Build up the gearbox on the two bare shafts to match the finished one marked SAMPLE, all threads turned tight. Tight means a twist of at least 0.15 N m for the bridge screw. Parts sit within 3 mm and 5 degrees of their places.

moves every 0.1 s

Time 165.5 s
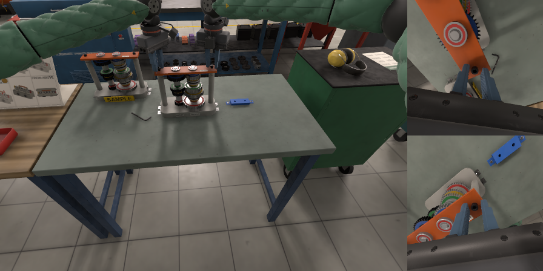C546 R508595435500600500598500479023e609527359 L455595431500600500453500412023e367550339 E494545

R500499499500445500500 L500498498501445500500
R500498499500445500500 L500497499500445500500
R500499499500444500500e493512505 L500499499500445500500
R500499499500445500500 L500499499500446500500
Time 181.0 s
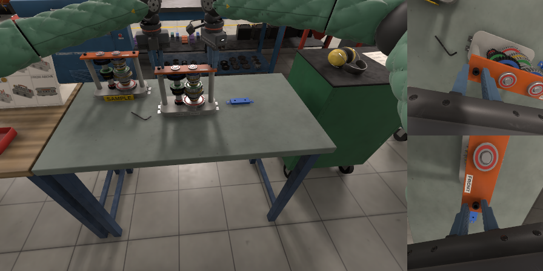C546 R508595436500600500442500582023e611536360 L455595431500600500595500530024e367550339 E494545

R500499499500444500500 L500498498500444500500
R500499499500445500500e491508505 L501498499500445500500
R500498499500445500500 L501499499500445500500
R500497499500445500500e492507504 L500499499500445500500e507501505
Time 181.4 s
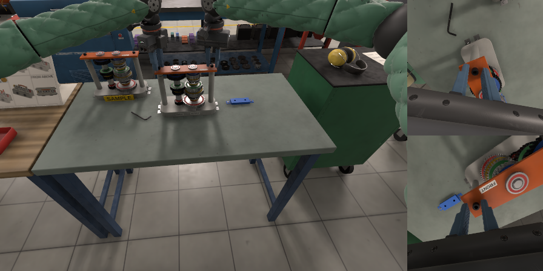C546 R508595436500600500401500513023e611538360 L455595431500600500542500591024e367551339 E494545

R500498498500444500500 L499498498500444500500
R500498498500444500500 L500497498500444500500
R500499499500458500500 L500498499500458500500
R500499499500479500500 L500499499500478500500
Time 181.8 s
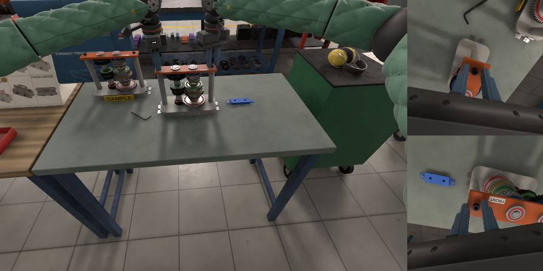C546 R508595436500600500416500446023e611540360 L455595431500600500475500597024e367550339 E494545

L500499499
hold
R500498499500500500500
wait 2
R499499499500500500477 L500499499500500500477
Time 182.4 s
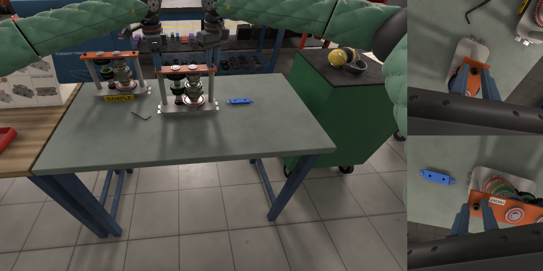C546 R508595436500600500416500445023e611540360 L455595431500600500473500596024e367550339 E494545

hold
hold
R501498499 L500498499
hold
hold
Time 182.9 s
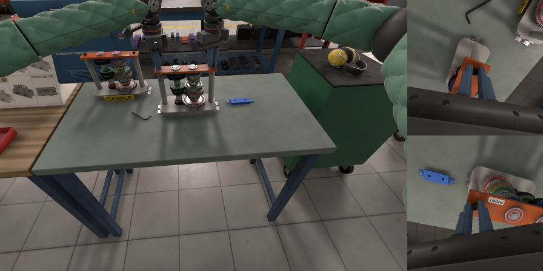C546 R508595436500600500416500445012e611540360 L455595431500600500473500596012e367550339 E494545

R501498499500513500500 L500498499500513500500
R501498499500535500500e491500504 L500498499500535500500
R501498499500550500500 L500498499500550500500
R501498499500556500500 L500498499500555500500
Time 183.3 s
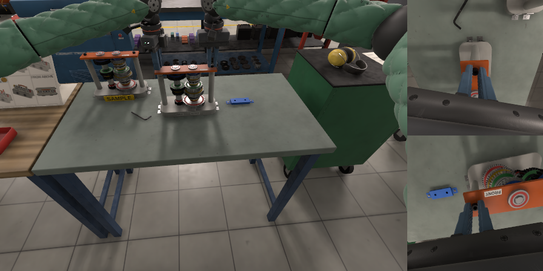C546 R508595436500600500400500496012e611539360 L455595431500600500528500596012e367550339 E494545

R502498499500555499500 L500498499500554500500
R502498499500556499500e492499503 L500498498500555500500
R502498499500556500500 L500498498500556500500
R502498499500556499500 L499498498500556500500
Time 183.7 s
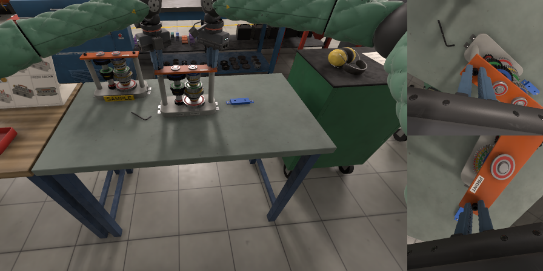C546 R508595435499600500429500571012e611537360 L456595431500600500589500545012e368551339 E494545

R502498499500556499500e491498503 L499498498500555500500
R502498499500558499500 L499498498500556500500
R502498499500557499500 L499498498500556500500e507501504
R503498498500557499500e492498503 L499498498500556500500
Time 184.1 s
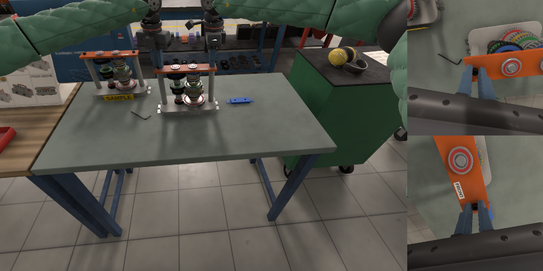C546 R508594436499600500505500600012e611534360 L456594431500600500593500464012e368549339 E494545

R503498498500557499500 L498498498500556500500
R502498498500557499500 L498497498500556500500
R502498498499557499500 L498497498500556500500
R502498498499556499500 L497497498500555501500
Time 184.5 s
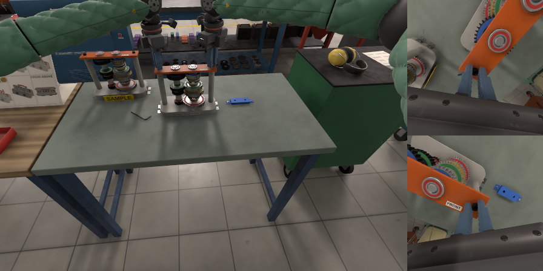C546 R508595436499600500577500564012e610532359 L456595431500600500537500407012e367550339 E494545

R502498498500557499500e491497503 L497497498500556501500
R502498497500557499500 L497497499500556501500
R502498497499557500500 L497497499500556500500
R502498497499557500500e491497503 L497497499500556500500
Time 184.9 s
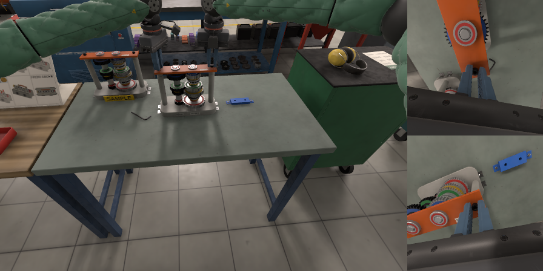C546 R508595436499600500599501485012e610530359 L456595430501600500455500411012e367550339 E494545

R502497497499557499500 L497497499501556501500
R501497497499556499500 L497497500501556501500
R501497498499557499500 L497497500500556501500
R501497498499557499500 L498497500500556500500
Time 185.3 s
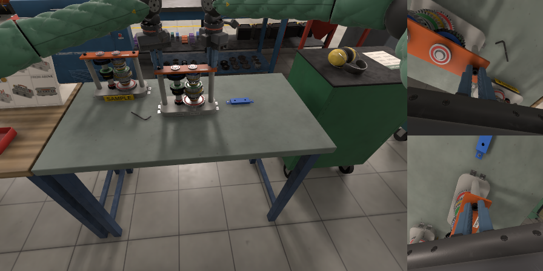C546 R508595436499600500555501416012e609526358 L456595430500600500403500474012e367551339 E494545

R501497498499556500500e489494503 L498497500501555500500
R501497498500556500500 L498497500501555500500
R501497498500545499511 L498497500501544500511
R501497498499521499500 L499497500501520500500
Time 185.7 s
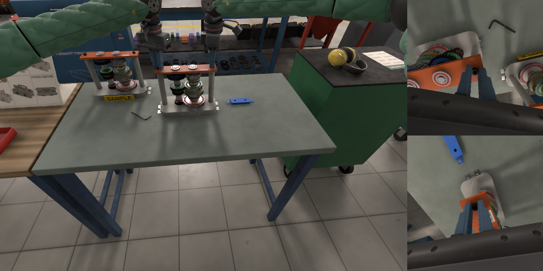C546 R508595436500600500489500401022e609522358 L455595431500600500409500541023e367551339 E494545

hold
hold
R500499499500488500500 L500499499500487500500
R500499499500466500500 L500499499500465500500
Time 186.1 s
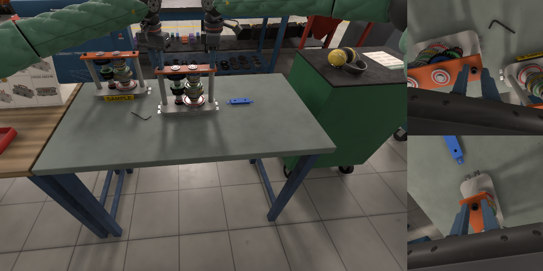C546 R508595436500600500501500400023e608522358 L455595431500600500404500529023e367551339 E494545

R500499499501450500500e493512506 L500498499500450500500e508501505
R500499499501444500500 L501498499500445500500
R500498498500445500500 L500498498500445500500
R500498498500444500500 L500499498500444500500
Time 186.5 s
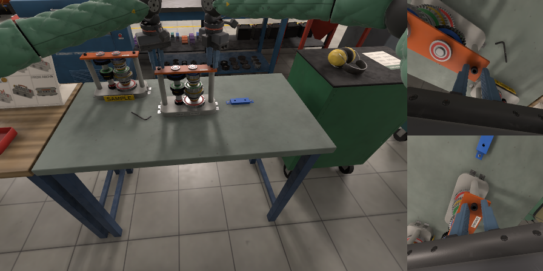C546 R508595436500600500574500433023e609526359 L455595431500600500413500450023e367550339 E494545

R500498499500445500500 L500498499500445500500
R500499499500444500500 L500498499500444500500
R500498499500444500500 L500498499500444500500
R500499499501445500500e493511505 L500499499500445500500
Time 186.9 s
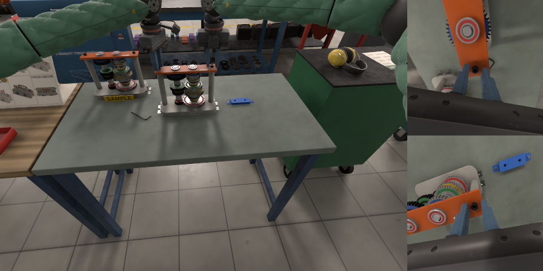C546 R508595436500600499600500510023e610530359 L455595431500600500479500402023e367551339 E494545

R500499499501445500500e493507504 L500499499500446500500e507501504
R501498498500445500500 L500498498500445500500
R500498498500444500500 L500497498500444500500
R500498499500445500500 L500498499500445500500
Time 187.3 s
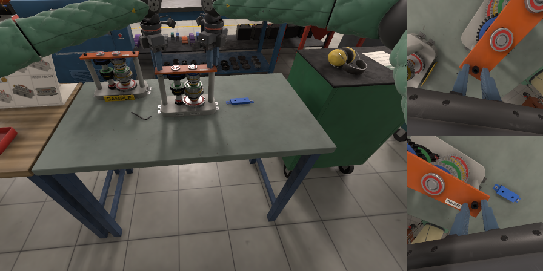C546 R508595436500600500560500580023e610532360 L455595431500600499558499419023e367550340 E494545

R500498499500446500500 L500499499500445500500
R500499499500445500500 L500499499500444501500
R500499499500444500500e493509504 L500499499500444501500
R500498499500444500500 L501498499501444500500
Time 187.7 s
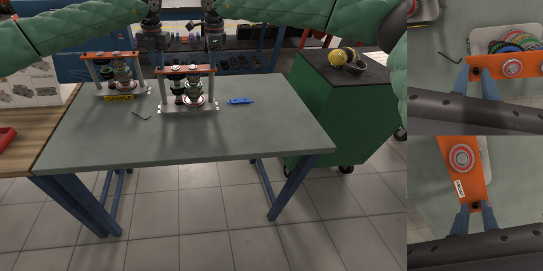C546 R508595436500600500481500598023e611535360 L455595431500600499599500488023e368550340 E494545

R500498499500444500500 L500498498501444500500
R500499499500444500500 L500498498500444500500
R500499499500444500500 L500498499500444500500
R500498499500445500500e492507504 L500499499500445500500e507501505
